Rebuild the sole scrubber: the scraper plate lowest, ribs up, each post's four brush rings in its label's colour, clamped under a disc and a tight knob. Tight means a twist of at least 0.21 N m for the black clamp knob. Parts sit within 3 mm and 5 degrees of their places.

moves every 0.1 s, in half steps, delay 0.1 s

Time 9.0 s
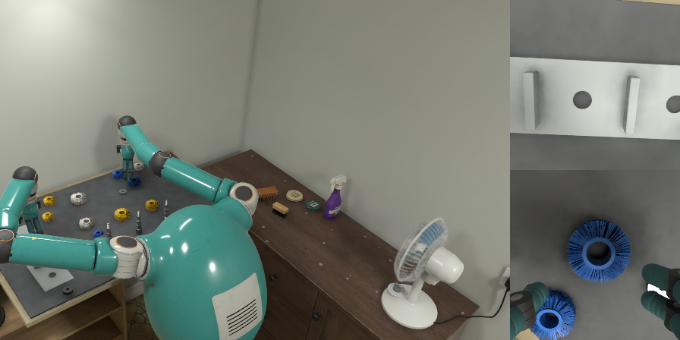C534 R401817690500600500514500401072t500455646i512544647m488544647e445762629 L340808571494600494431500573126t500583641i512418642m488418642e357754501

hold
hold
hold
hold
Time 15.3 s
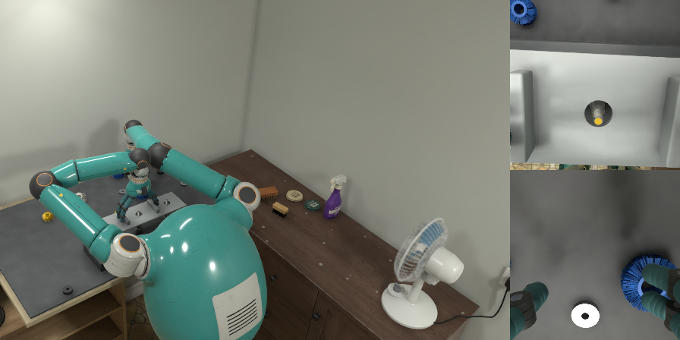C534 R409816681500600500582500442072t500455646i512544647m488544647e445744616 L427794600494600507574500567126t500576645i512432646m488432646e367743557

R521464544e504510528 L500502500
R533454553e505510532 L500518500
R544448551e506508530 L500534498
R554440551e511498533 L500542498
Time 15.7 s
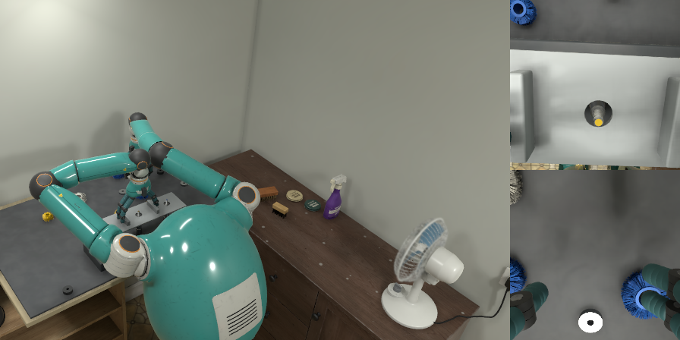C534 R415808690500600500582500442072t500455646i512544647m488544647e446746623 L427797600494600507574500567126t500576645i512432646m488432646e367745558

R560436550 L500542500
R562436551 L500542500
R563444547 L500544500
R556448541 L500544500
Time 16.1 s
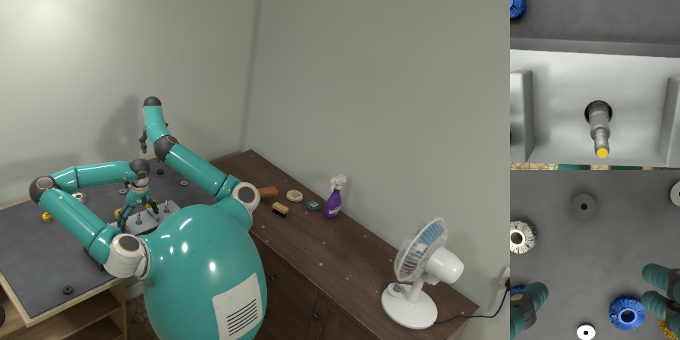C534 R428795701500600500582500442072t500455646i512544647m488544647e451741631 L427807599494600507574500567126t500576645i512432646m488432646e365750559

R549454536 L500542500
R541462528 L500530500
R530472521 L500518500
R516484512
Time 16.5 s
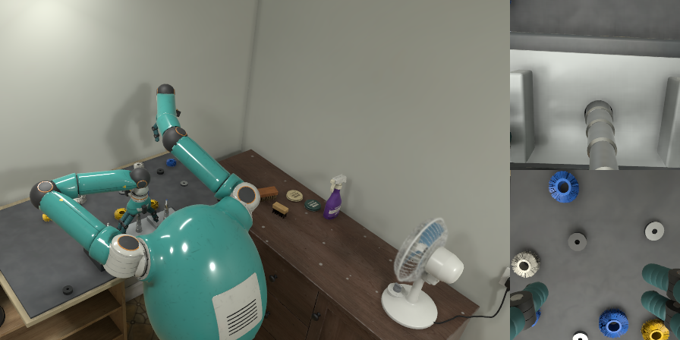C534 R437786708499600500582500442072t500455646i512544647m488544647e456738636 L427814599494600507574500567126t500576645i512432646m488432646e365754560

hold
R500500500
hold
R507498506504502493500 L500502500t500478506i500516503m500516503
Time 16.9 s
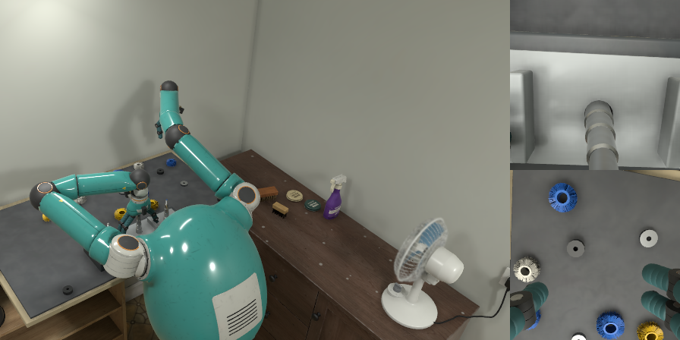C534 R439784710500600500582500442072t500455646i512544647m488544647e457737637 L427815599495600507574499567126t500576645i512432646m488432646e365755560

R547486545527510463500 L500500500t500493502i500505501m500505501
R587470585553518430500 Lt500501500i500499500m500499500
R597444596566520416500 L500498500t500502499i500498500m500498500
R591420590571520413500 L500492500t500503499i500497500m500497500
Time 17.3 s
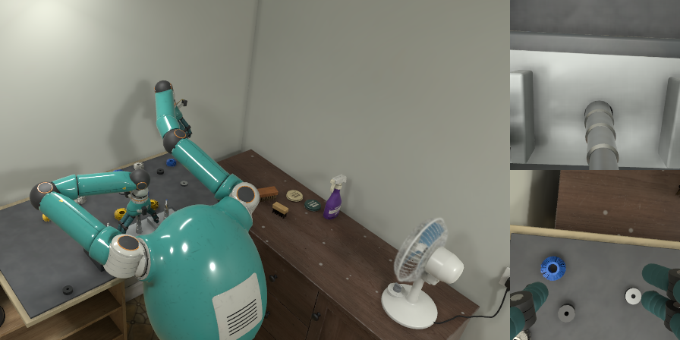C534 R453779723535591524574489434072t500455646i512544647m488544647e455742639 L427815599494600507574500567126t500578644i512431646m488431646e365755560

R574400574572518418500 L500468500t500503498i500496500m500496500
R554392559571514420500 L500442500t500506496i500491497m500491497
R533384544571510422500 L500410500t500502499m500492498
R517384533571508422500 L500390500t500499500e514436483
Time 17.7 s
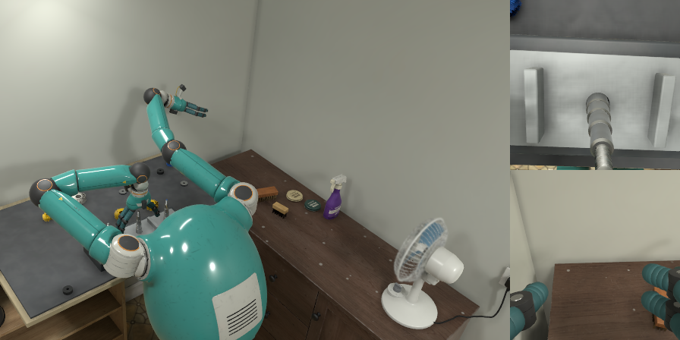C534 R470752739582523552555489417072t500455646i512544647m488544647e454761645 L427803599494600507574500567126t500583641i512423644m488423644e366748559

R503386523571504422500 L500400498i500498499
R491394514569500421500 L500428498t500498501i500499500
R476406505567498419500 L500464500
R469414499568496417500e546568549
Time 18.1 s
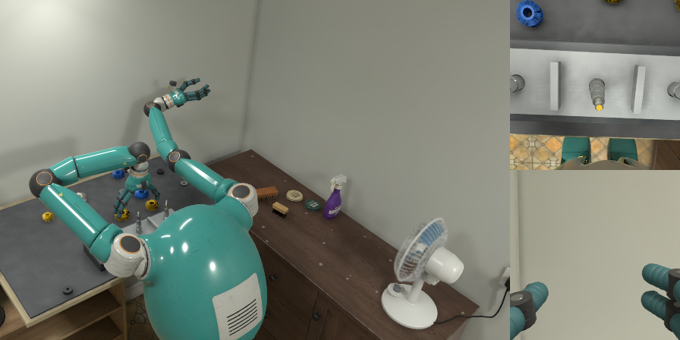C534 R469729742578458546551501414072t500455646i512544647m488544647e457771651 L427787599494600507574500567126t500581642i512421643m488420644e368740556

R466432495565492412500e560570554
R465446490560492407500e579564559 L502500500
R467458484556492406500e595552560 L502498500
R468476478550490405500e607542561
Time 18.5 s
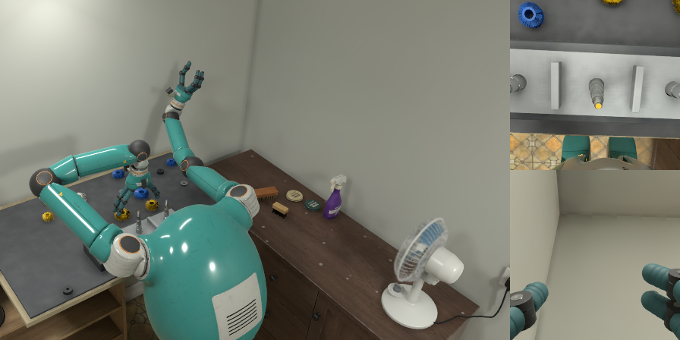C534 R460713740528405515558504419072t500455646i512544647m488544647e470785662 L427786599494600507574500567126t500581642i512420643m488420644e368739556

R466490470547490402500e616530557
R462496459543490399500e620504551
R454518451537490398500
R446532441533488399500
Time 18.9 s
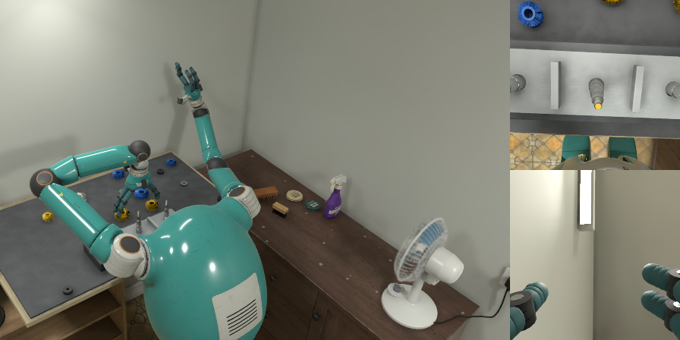C534 R448712730449416479560483422072t500455646i512544647m488544647e499790677 L427786599494600507574500567126t500581642i512420643m488420644e368740556

R435564434530488394500
R427588430528490394500
R429608435525490397500
R434622440522492402500
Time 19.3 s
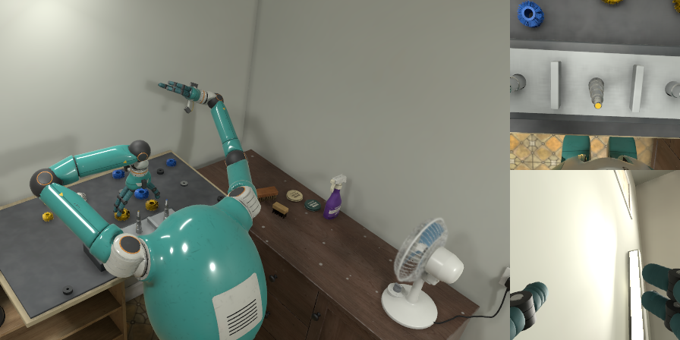C534 R433729717412471463546459421072t500455646i512544647m488544647e513784680 L427786599494600507574500567126t500581642i512420643m488420644e368740556

R438634445523492407500
R444640447524492409500
R453634444529492408500
R462628440535490409500e439458490
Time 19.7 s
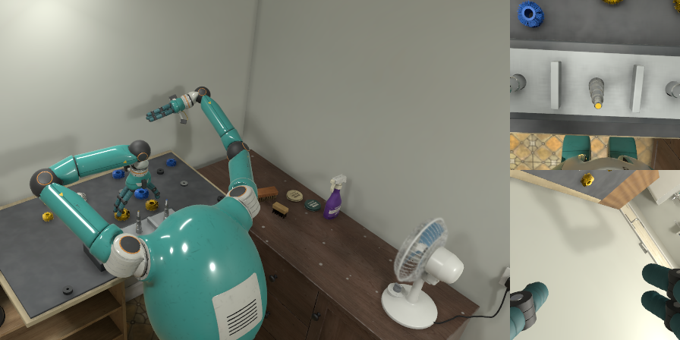C534 R420760705418540459518451415072t500455646i512544647m488544647e514774680 L427786599494600507574500567126t500581642i512420643m488420644e368740556

R472618434545490410500
R479612428551488411500
R487608419553480418500
R493608412550470425500
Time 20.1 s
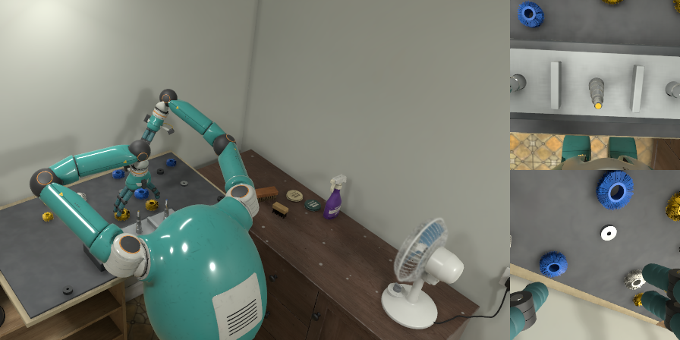C534 R416788690468592478500477403072t500455646i512544647m488544647e499765678 L427786599494600507574500567126t500581642i512420643m488420644e368739556

R500602418537472443500e440492476
R506594430525480461500e465482484
R509574451511490480500e487486493
R509554467e502506502
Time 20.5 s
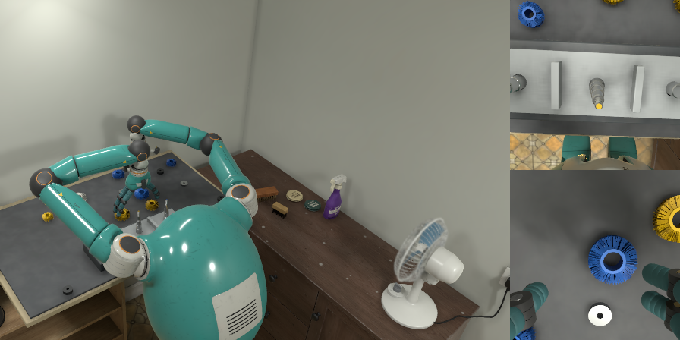C534 R417810674508600501514500401072t500455646i512544647m488544647e486762673 L427786599494600507574500567126t500581642i512420643m488420644e368740556

R504534482e505510503
R501524494
R498510498500500500500
hold
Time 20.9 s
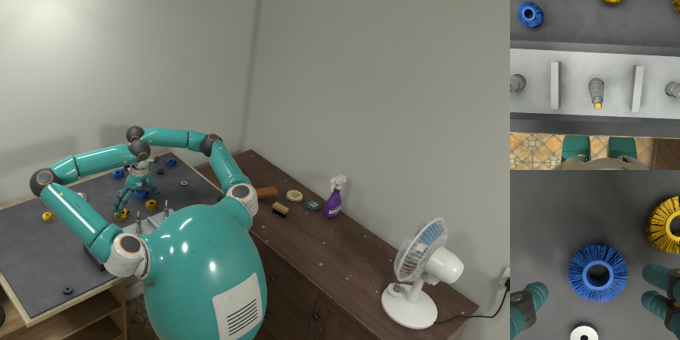C534 R418817670509600501514500401072t500455646i512544647m488544647e487764673 L427786599494600507574500567126t500581642i512420643m488420644e368739556

hold
hold
R500518500t500502500i500498500m500498500 L483504513500498500500t500492503i500508503m500511503
R500536498t500506500i500495500m500495500 L463510529500496500500t500488503i500511503m500514503
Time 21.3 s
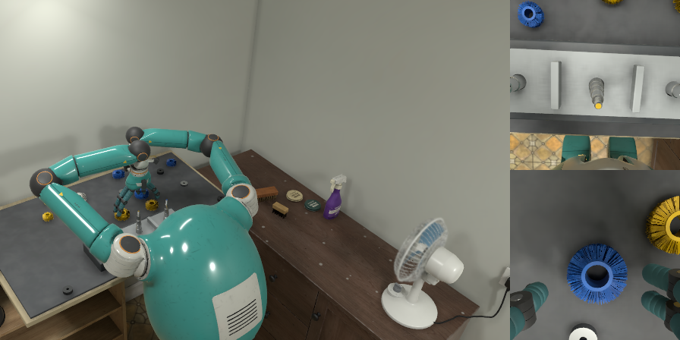C534 R418817670509600501514500401072t500455646i512544647m488544647e487764673 L427786600494600507574500567126t500580642i512420643m488420644e368739556

R500542498t500501500i500499500m500499500 L443520545500494500500
R500534500t500505500i500496500m500496500 L428526556500492500500i500511501m500511501
R500524500i500497500m500497500 L421530560500490500500i500513500m500512500e484526490
R500514498t500511500i500489500m500489500 L419534560502490500500t500499500i500513500m500512500
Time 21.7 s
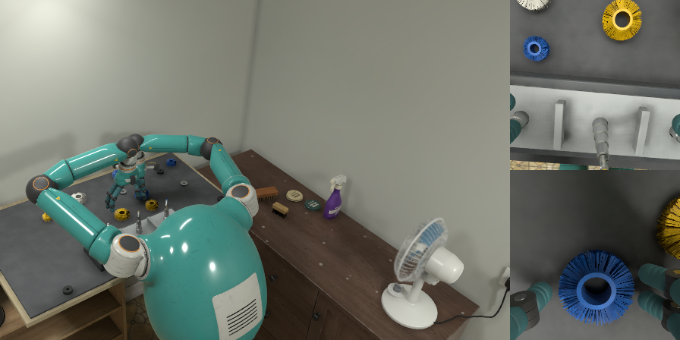C534 R418826670509600501514500401063t500460646i512540647m488540647e487769674 L411792612494600505570500571114t500569645i512437647m488438647e364746555

Rt500505500i500496500m500496500 L421534560502490500500t500491500i500512500m500512500
L421534560502490502500t500490500i500513500m500512500
Rt500502500i500499500m500499500 L421536560500492502500t500489500i500512500m500511500
Rt500508498i500494499m500494499 L420534562502492500500t500491500i500506500m500505500
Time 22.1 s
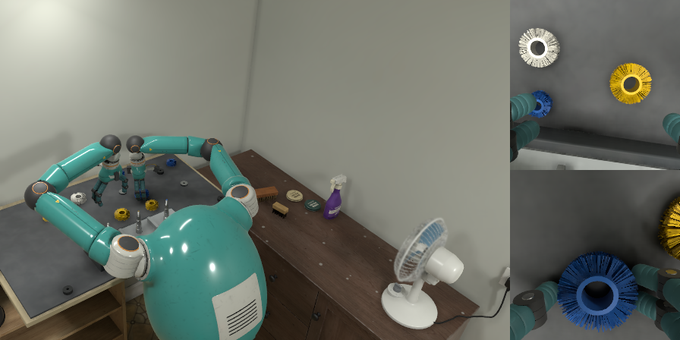C534 R418826670509600501514500401054t500465646i512536647m488536647e487769674 L393800624494600505565500576089t500559646i512452646m488452647e363753556

Rt500513497i500490498m500490498 L420534562502490500500t500491500i500504500m500504500
Rt500514497i500489498m500488498 L421534560502490502500t500491500
L421534560502490502500t500496500i500501500m500501500
Rt500514497i500489498 L422534563502490500500i500505500m500504500
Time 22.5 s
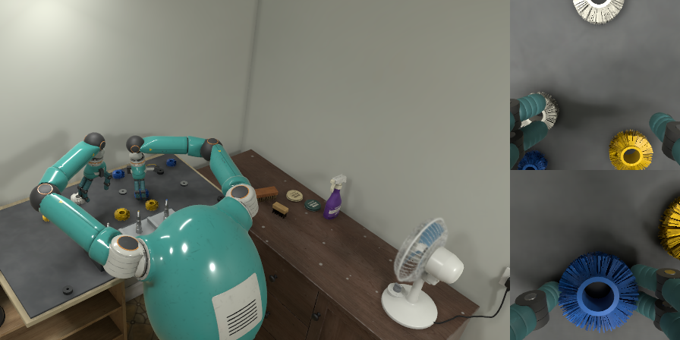C534 R418826670509600501514500401050t500467645i512534646m488534646e487769674 L375807638493600504559500581076t500549646i512455646m488456647e365758563

L422536563502492500500t500499500i500501500m500501500
L427534560502492502500t500498500i500502500m500502500
L443530545502494502500t500492500i500504500m500504500
R500500500 L462524531502496502500t500498500i500500501m500499500
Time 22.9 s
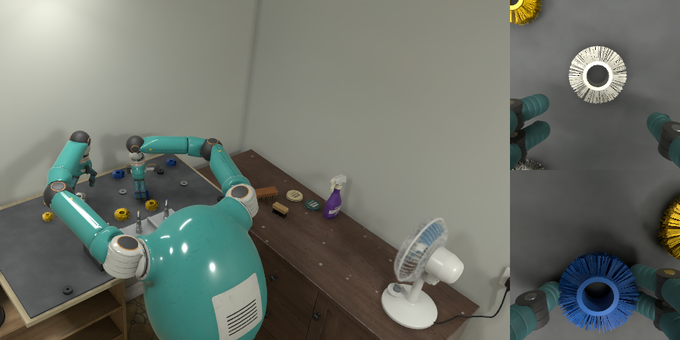C534 R418826670509600501514500401050t500467645i512534646m488534646e487769674 L361814648493600504554500584074t500548646i512457646m488457647e370762571

L482514518t500498500i500498500m500498500
hold
hold
hold
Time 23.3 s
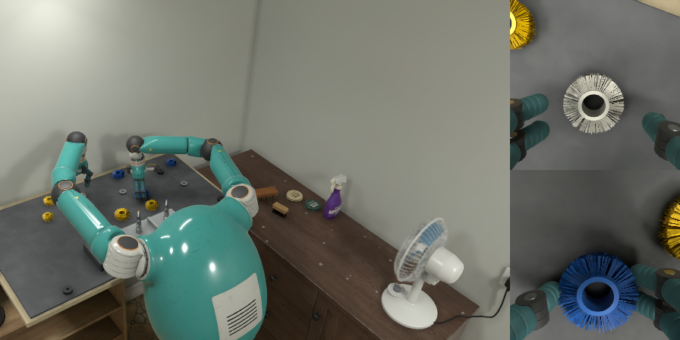C534 R418826670509600501514500401050t500467645i512534646m488534646e487769674 L357817652493600504553500585071t500545646i512456647m488457647e374764576

R500476500 L500500500
R503452495
R512438474
R523438452
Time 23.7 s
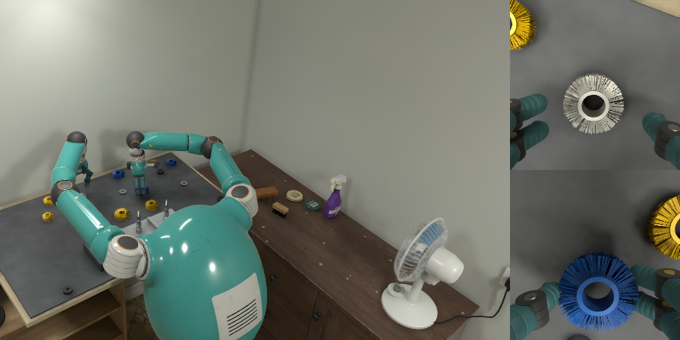C534 R419818667509600501514500401050t500467645i512534646m488534646e488765674 L357817652492600504553500585072t500545646i512456646m488456647e374764576

R531436433
R537436418
R540438413e516442493
R540438413e513434489
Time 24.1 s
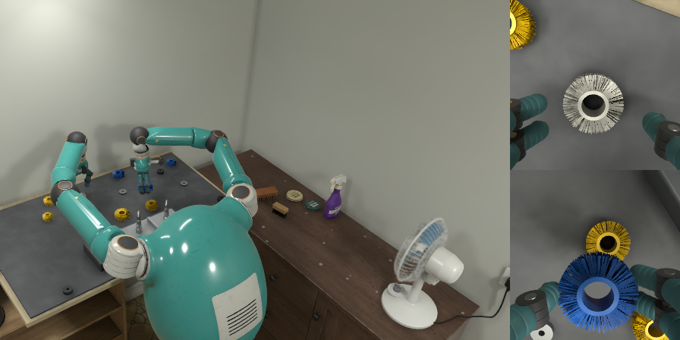C534 R427804651508600502514500401050t500467645i512534646m488534646e492755673 L357817652492600504553500585072t500545646i512456646m488456647e374764576

R540436413e507446487
R540440413
R540444413
R538454412
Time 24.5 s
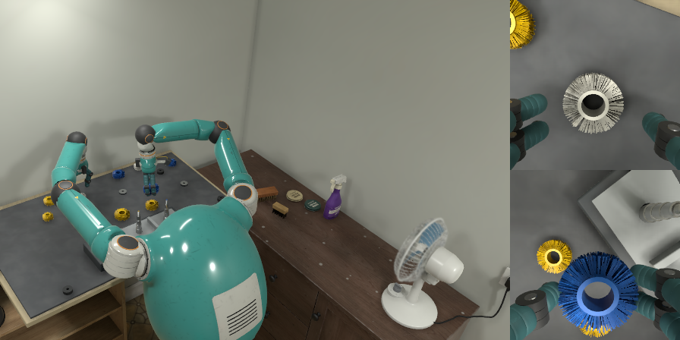C534 R436790631508600502514500401050t500467645i512534646m488534646e492745670 L357817652492600504553500585072t500545646i512456646m488456647e374764576

R533476427
R524498446
R513506470
hold
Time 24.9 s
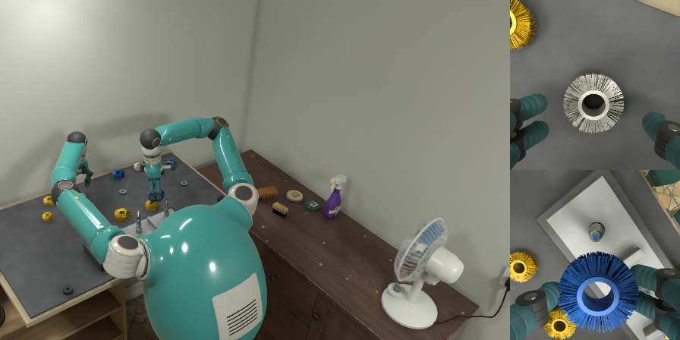C534 R441788619509600502514500401050t500467645i512534646m488534646e490741668 L357817651492600504553500585072t500545646i512456646m488456647e374764576

hold
hold
R523502507 L498518500t500498500i500502500m500502500
R546506514 L498538500t500494500i500505500m500505500
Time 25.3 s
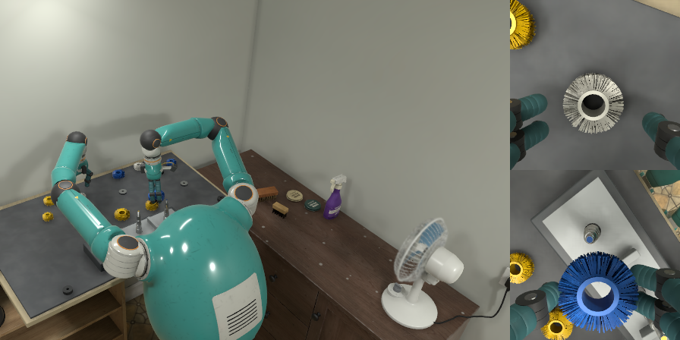C534 R442788619509600501514500401050t500467645i512534646m488534646e490741668 L357817652492600505553500585072t500545646i512456646m488456647e374764576

R544512514 L500544500t500499500i500501500m500501500
R531520509 L500536500t500495500i500504500m500504500
R514534503 L498526500i500503500m500503500
R504546501 L500514500t500489500i500511500m500511500
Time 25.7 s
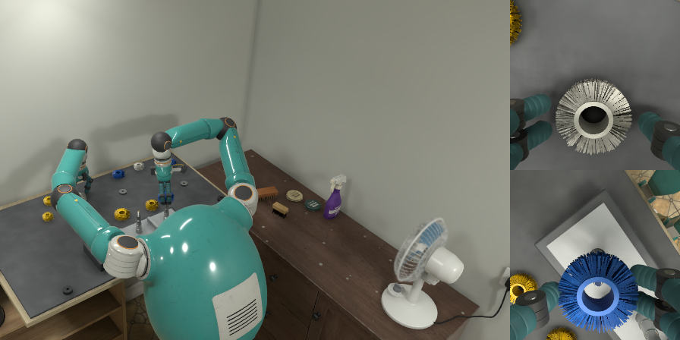C534 R450792622508600501514500401050t500467645i512534646m488534646e498743672 L357826651492600504553500585064t500541646i512459646m488460647e374768575

R500552500 L500504500t500495500i500504500m500504500
R500554500
R500552500 Lt500498500i500501500m500501500
R500552500 Lt500493498i500505499m500506499
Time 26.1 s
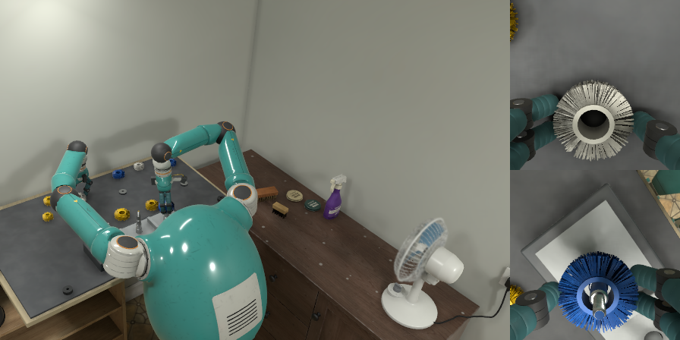C534 R450805622509600501514500401050t500467645i512534646m488534646e497750674 L357827651492600504553500585054t500536646i512465646m488464647e373769575

R500552500 Lt500488498i500509499m500510499
R500550498 Lt500486497i500511498m500512498
R500536498
R500522500e502504502 Lt500486497i500510498m500512498
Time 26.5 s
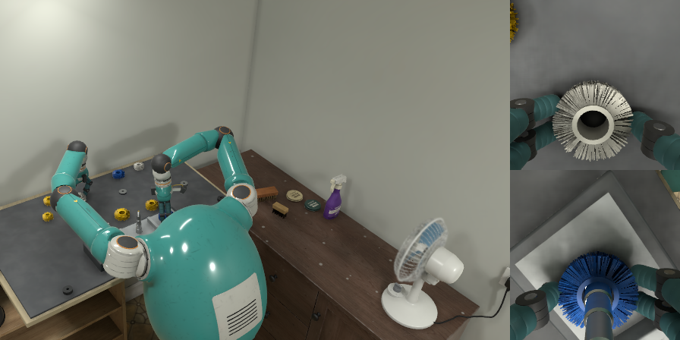C534 R450815621509600501514500401050t500467645i512534646m488534646e496756675 L357827651492600504553500585050t500533645i512467646m488466647e373769575

L500500500
hold
hold
hold
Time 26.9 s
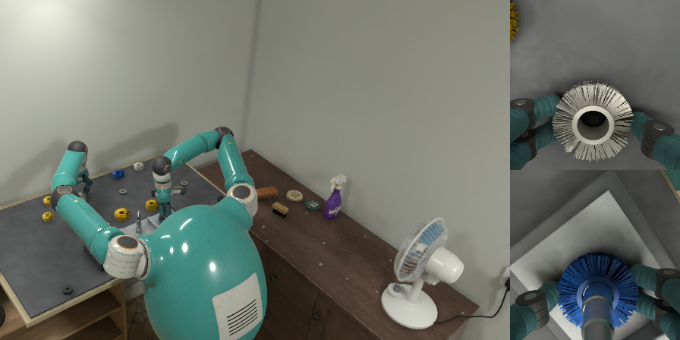C534 R450815621509600501514499401050t500467645i512534646m488534646e496755675 L357827651492600504553500585049t500533645i512467646m488466647e373769575

Rt500510498i500492499m500492499 L502478500500498500500
Rt500503500i500497500m500497500 L503458495500494500500
R500502502t500499500i500501500m500501500 L512450482500484500500
R500496500 L525456469500474498500
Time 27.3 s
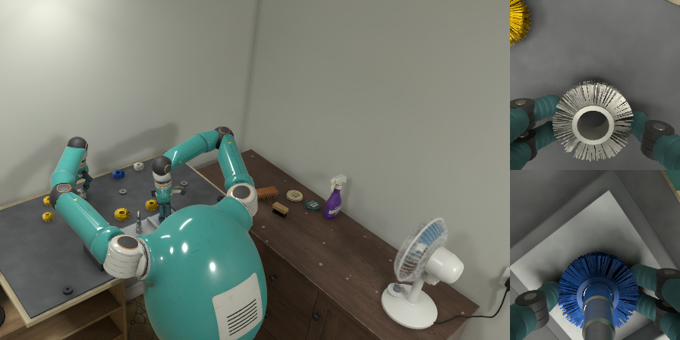C534 R450815622509600501514499401052t500466646i512534646m488535646e496755675 L358820650492600504548500588049t500533645i512467646m488466647e372765573

R500474500t500499500i500502500m500502500 L536456457500462498500
R500444500t500498500i500503500m500503500 L545458446500450498500
R500410500t500493500i500506500m500506500 L551460436498442500500
R497392503500498500500i500505500 L555462430498438498500
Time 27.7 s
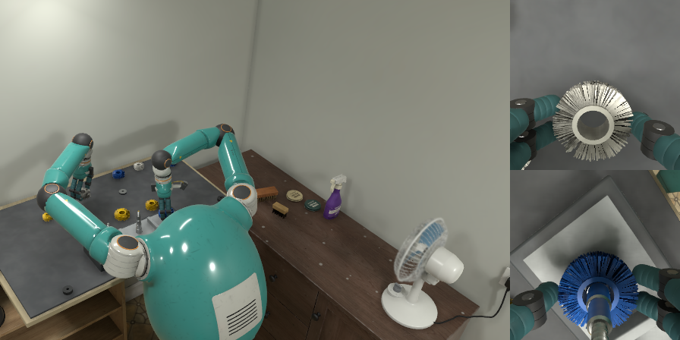C534 R450804622509600501514500401058t500463646i512537646m488538646e497749674 L368811638491600502514500599049t500533645i512467646m488466647e366760564

R489402512500490498500i500503500m500503500 L557460429498436498500e480468452
R478428526501478496500t500498500e497470487 L557462429498436498500e485462456
R456462552501456494500e490478488 L557462429498436498500e488468460
R436490576503436495500e485478486 L557462429498436498500
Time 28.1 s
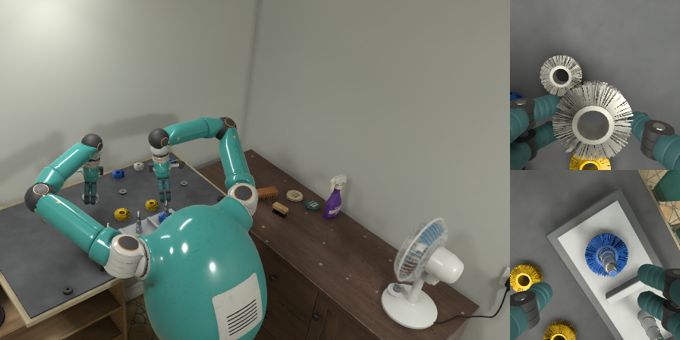C534 R445787628510599503533499405065t500458646i512540646m488541646e497741671 L380802622491600498466499594049t500533645i512467646m488466647e362752554

R427514588504426493500e478484487 L557462429498436498500
R426528592505422495500e471508493 L559460429498436498500
R426542592507422495500e463532500 L559466427497436497500
R426542592509424496500e463536500 L557464429498436498500
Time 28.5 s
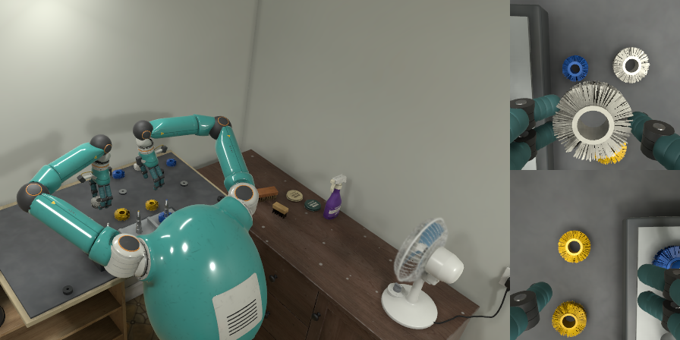C534 R429793648511599511579499438065t500458646i512540646m488541646e491743669 L393794606493600494426499568049t500533645i512467646m488466647e361746546

R425538590509424498500e469534499 L554466432498436498500
R427542588508422500500e471534500 L551474436498440498500
R427542590510422500500e476532499 L545484446498450498500
R426542592510422502500e476534499 L536496459498462498500
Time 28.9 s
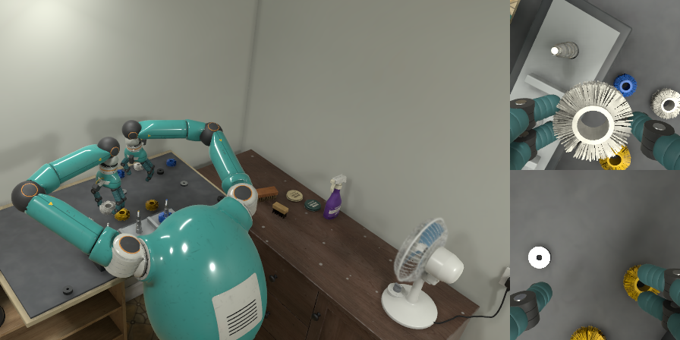C534 R415800665504598520599499484065t500458646i512540646m488541646e485748669 L403788594496600492406499534049t500533645i512467646m488466647e361740540

R426542592509422504500e478536499 L519500478498478498500
R427544590509422504500e476538497
R427544590509422504500
R429542589507426506500 L500500500
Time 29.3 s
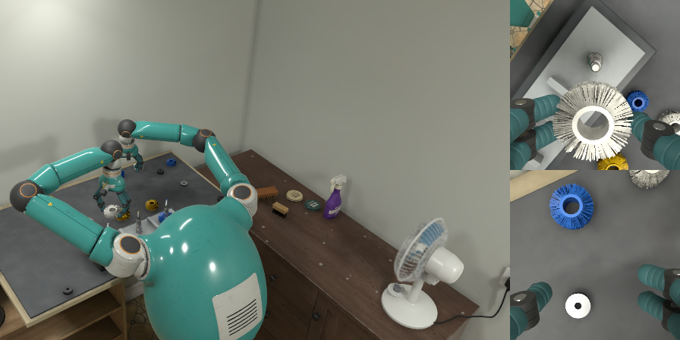C534 R396810688488597523588500548065t500458646i512540646m488541646e477758667 L407788589498600491402500520049t500533645i512467646m488466647e362738537

R443538573507440506500
R460534550505458505500
R478520526503478505500
R492508508503492503500
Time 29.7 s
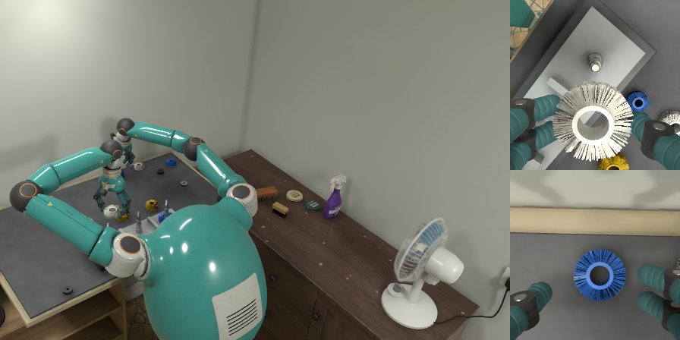C534 R388816699478596520568500573065t500458646i512540646m488541646e471764664 L407788589498600491402500520049t500533645i512467646m488466647e362738537

hold
hold
hold
R502520502 L493502476
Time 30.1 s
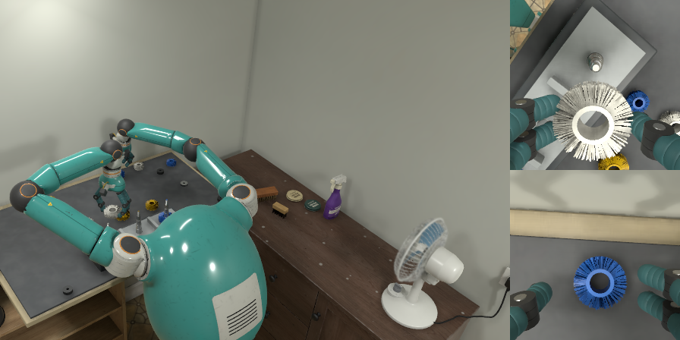C534 R387817699477595521567500575065t500458646i512540646m488541646e471765664 L407788589498600491402500521049t500533645i512467646m488466647e362738537

R503538505t500504500i500497500m500497500 L488506452
R503542503t500503500 L490512455
R502532500t500503500 L492520470
R502524502t500507499i500494500m500494500 L497534485
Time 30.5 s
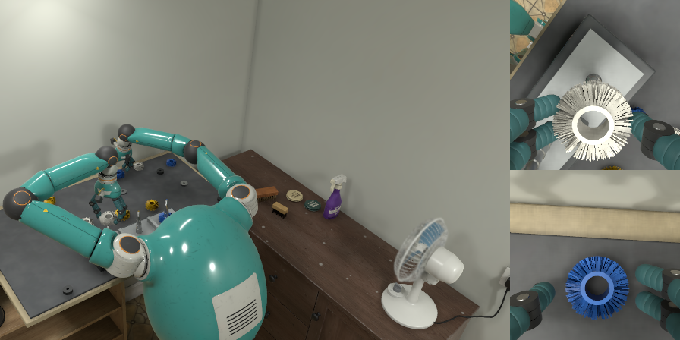C534 R388825700477595521567500574060t500461646i512538646m488539646e472769665 L405791581498600492402500521049t500533645i512467646m488466647e359739528

R500514502t500507500i500493500m500493500 L499546496
Rt500501500i500499500m500499500 L500552500
Rt500506500i500495500m500495500 L500552500
Rt500511498i500491499m500490499 L500552502
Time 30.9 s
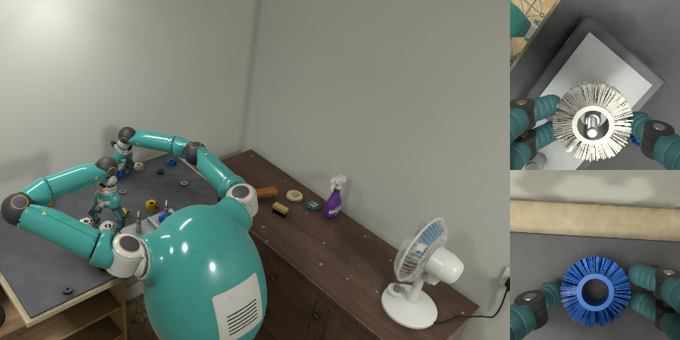C534 R388826700477595521567500574052t500466645i512534646m488535646e472770665 L405802580498600491402500521049t500533645i512467646m488466647e358744529

Rt500514497i500489498m500488498 L500554502
Rt500512497i500490498m500490498 L500554500e495518505
Rt500512497i500489498m500489498 L500550500
L500534500
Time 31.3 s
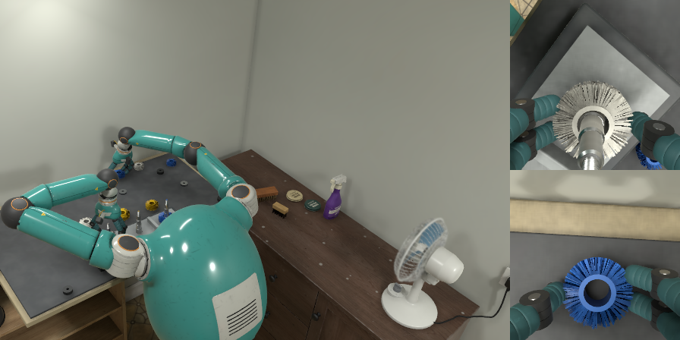C534 R388826700477595521567500574043t500470645i512530646m488531646e472769665 L405812580498600491402500521049t500533645i512467646m488466647e356748530

L500522500
Rt500513497
hold
R500502500
hold
R500498500 Lt500490498i500507499m500509498
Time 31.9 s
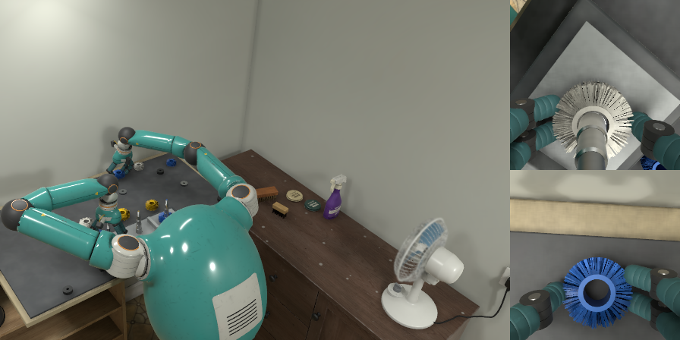C534 R388826700477595521567500574043t500470645i512530646m488531646e472769665 L405816580498600491402500521049t500533645i512467646m488466647e356750531

R502478498498498500500 Lt500497500i500503500m500503500
R506456493500494500500 Lt500501500i500499500m500499500
R521448478500482500500 L498500500t500502500i500498500m500498500
R539456462500468500500 L498494500t500501500i500499500m500499500
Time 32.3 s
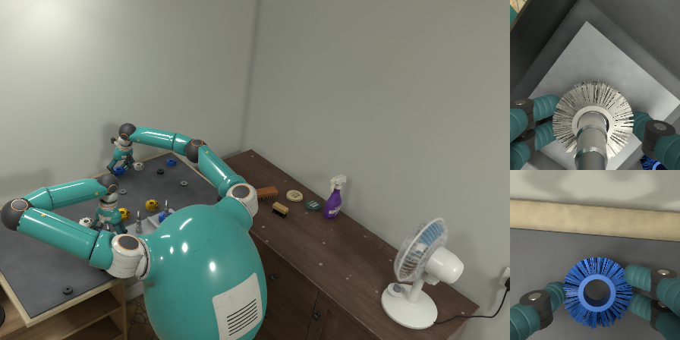C534 R389820699476595520564500577043t500470645i512530646m488531646e473767665 L405816580498600491402500521052t500535646i512466646m488465647e356750531

R557462445500456500500 L500472500t500501500i500499500m500499500
R566464433498446500500 L502444502t500507500i500494500m500494500
R572466426498440500500 L500412500t500510500i500490500m500490500
R574466424498438500500 L500394502i500492500m500493500
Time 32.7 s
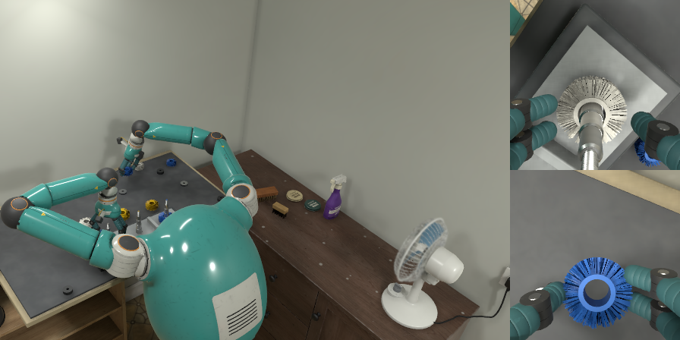C534 R401811686471595511533500594043t500470645i512530646m488531646e490762674 L405807580498600491402500521059t500538646i512462646m488461647e357747530

R577466423498438500500 L501408515
R577468423498438498500 L501436531
R575468422498438498500 L502474556
R573466422496436499500 L502510580e513500569
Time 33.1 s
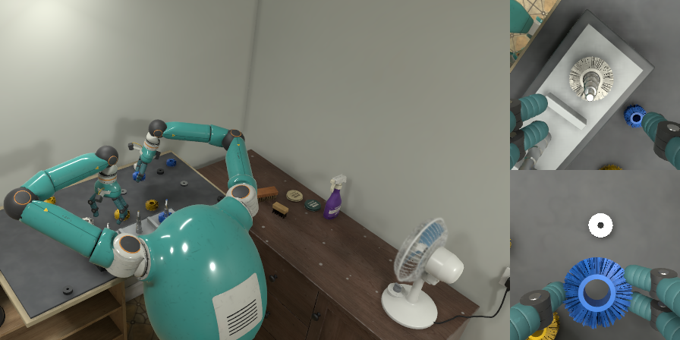C534 R418804668469595497487499599043t500470645i512530646m488531646e507759678 L405789585498600492402500520072t500545646i512456646m488456647e360740531

R572466424496436499500e549484501 L501540595
R574466424498436498500 L502556601
R573462422498436498500 L502562603
R573466422498438500500 L502566603
